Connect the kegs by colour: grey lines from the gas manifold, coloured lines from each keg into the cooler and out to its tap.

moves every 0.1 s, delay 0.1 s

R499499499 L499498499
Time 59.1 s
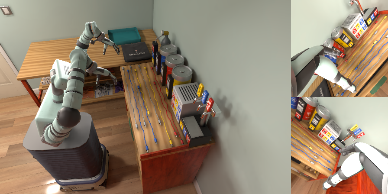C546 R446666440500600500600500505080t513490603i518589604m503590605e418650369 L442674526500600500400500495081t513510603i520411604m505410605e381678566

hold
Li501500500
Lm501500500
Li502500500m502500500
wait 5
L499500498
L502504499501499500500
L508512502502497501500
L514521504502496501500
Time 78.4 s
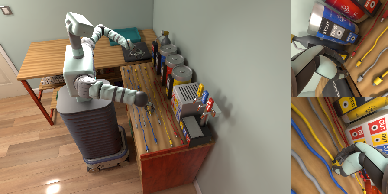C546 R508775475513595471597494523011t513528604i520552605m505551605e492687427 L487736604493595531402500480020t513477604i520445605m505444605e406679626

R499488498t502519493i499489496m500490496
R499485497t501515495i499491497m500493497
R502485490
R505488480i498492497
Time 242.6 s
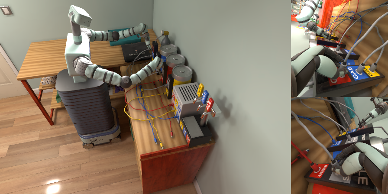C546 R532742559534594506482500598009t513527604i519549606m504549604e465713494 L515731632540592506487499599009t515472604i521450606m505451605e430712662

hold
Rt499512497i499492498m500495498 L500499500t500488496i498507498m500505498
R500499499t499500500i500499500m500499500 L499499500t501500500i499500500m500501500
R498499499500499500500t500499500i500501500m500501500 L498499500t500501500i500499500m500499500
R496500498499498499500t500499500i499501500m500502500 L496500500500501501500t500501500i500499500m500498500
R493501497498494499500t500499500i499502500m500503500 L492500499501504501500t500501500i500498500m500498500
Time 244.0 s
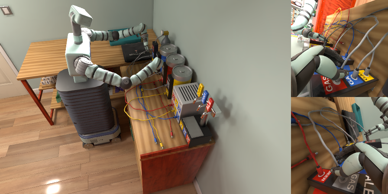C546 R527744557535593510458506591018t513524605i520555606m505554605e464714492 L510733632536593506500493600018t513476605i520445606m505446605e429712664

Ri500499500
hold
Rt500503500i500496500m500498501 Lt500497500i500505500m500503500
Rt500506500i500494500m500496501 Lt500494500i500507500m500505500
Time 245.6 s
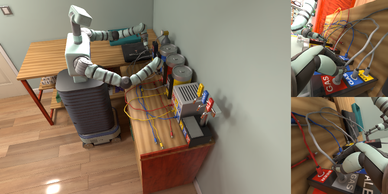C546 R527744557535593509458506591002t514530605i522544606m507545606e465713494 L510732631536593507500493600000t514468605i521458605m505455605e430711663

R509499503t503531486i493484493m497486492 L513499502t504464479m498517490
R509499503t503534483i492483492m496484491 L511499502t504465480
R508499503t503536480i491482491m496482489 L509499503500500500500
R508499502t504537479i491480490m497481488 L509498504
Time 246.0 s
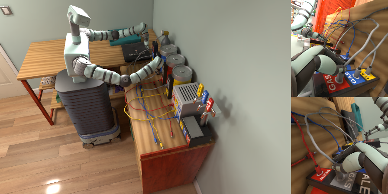C546 R528743557535593510458506591001t513531605i521544606m506546606e466712496 L511731631536593507500493600000t516465605i522456606m506456605e432710660

R509499501 L509498505
R509501500 L510499505
R509502500 L510500506i492521490
R510503501 L510501506
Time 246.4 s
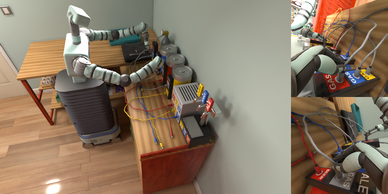C546 R528742557535593510458506591000t514532605i522544606m506547607e466711496 L511731631535593506500493600000t516464604i522455606m507455606e432709660

R509504502 L510502505
R509503503 L511501504
R509502504499500500500 L510500504
R507501503 L506500502
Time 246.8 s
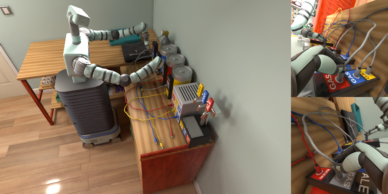C546 R529743557535593509458507591000t514532605i522544606m506546606e466711497 L511731631535593507500493600000t516464604i522455606m507455606e432709660

R505501502 L501501501
R503501501 L499501501
R501500501 L498500501
L499499501
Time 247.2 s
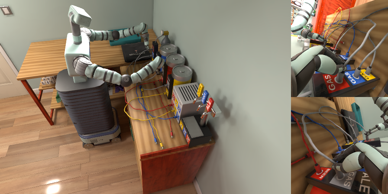C546 R529743558535593509458507591000t514532605i522544606m506546606e466712496 L511732631536593507500493600000t515464604i521456606m506456605e431710662

L501499501
hold
hold
R500499500t504535480 Lt502468481
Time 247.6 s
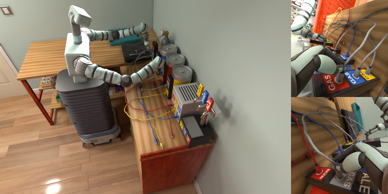C546 R529743557535593509458507591000t514532605i522544606m506546606e466712496 L511732631536593507500493600000t515464604i521456606m506456605e431710662

R497499500t502526487i495487494m498487492 L501498501t501477488i495514494m498510494
R497499500t500507496i498501498m499499497 Lt498497497i498500498m500498498
R496496499t499493499i498511500m500508499 L499496501t498511500i500490499m500490500
R491489498t498491500i497514500m499510499 L495490500t498515501i502487500m501489500
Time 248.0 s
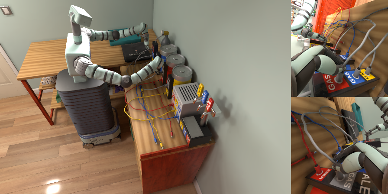C546 R528743557535593509458507591004t513531604i522547605m506548605e465712494 L511732632535593507500493600001t516466604i519452606m505452604e430710662

R486480497t499490500i498512499m499509500 L489483497t496515501i501489499m500490501
R483476496500502499500t499495500i499505499m499504500 L484478496500499500500t498507500i500495499m500496500
R484477496501504500500i499500500 L483478495500497500500t499501500i500500499
R487484496501509500500 L485483494499492500500i500502500m500501500
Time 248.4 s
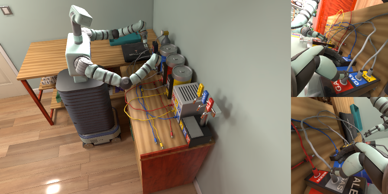C546 R521733556536593508463507593021t512522604i520557605m505556605e464710488 L505723630536593508496493600022t512478604i520443605m505443605e428708667

R490491495501516500500t500501500 L487488494498487499500
R491496494502521500500i500499500 L487493492498481499500
R489498493503524500500 L486496490498477499500e490509508
R486498492503526500500 L485498488498476499500
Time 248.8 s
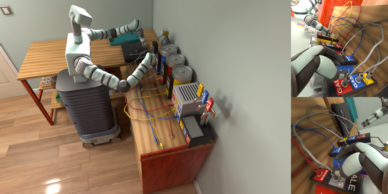C546 R518732554537593499491505599020t512523604i520555605m505556605e461711478 L500721627534593515471495595021t512477604i520445605m505444605e423711672

R484498490502527499500 L484498487498476499500
R483498489502526499500e491502485 L483498487498475499500
R483499489502526500500e493502488 L483499487498475499500
R483499490502527500500e495500491 L483499487498475499500
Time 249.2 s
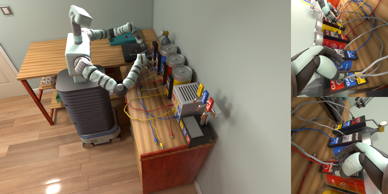C546 R511732549536592487531501595020t512523604i520555605m505556605e457712470 L493720622528593525437498578021t512477604i520445605m505444605e420711675

R483499490502527500500 L483499487498475499500
R484498489503527500500 L483498488498475499500
R483499489503527500500 L483499487497475499500e510493493
R484498490502526500500 L483498487497475499500e513491490
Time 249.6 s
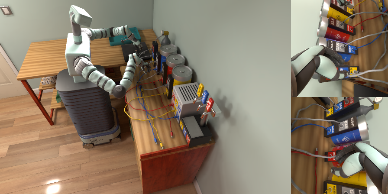C546 R503732544529593477566498575020t512523604i520555605m505556605e455711468 L486721617519593531413502549021t512477604i520445605m505444605e423707674

R484498490502526500500 L483498487498475499500
R483499490502527500500 L484499487498475499500
R483499489502527500500 L484499488498475499500
R484498490502527500500 L486498489498475499500
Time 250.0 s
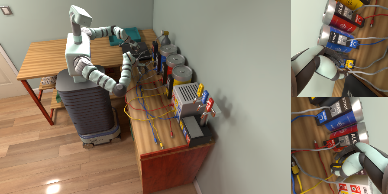C546 R496733539519594470590495543020t512523604i520555605m505556605e457708469 L478721611509594534401504513020t512477604i520445605m505444605e429698669

R486497491502527500500 L488497491498476499500
R489498493502525500500 L492498494498481499500
R491498495502522500500 L494500497498486499500
R494498497501517500500e508473508 L496507498498492500500
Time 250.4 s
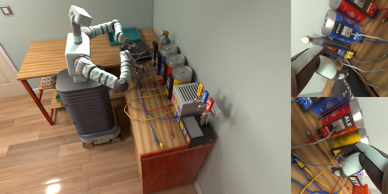C546 R491732535508595468600494507020t512523604i520555605m505556605e462698473 L475721609501594533402506484020t512477604i520445605m505444605e434684663

R496499498500511500500e505479506 L498514499499497500500e502501498
R498503499500505500500e502491503 L499518500
R498507500e500500501 L498518500
R498508500e500503501 L498515500
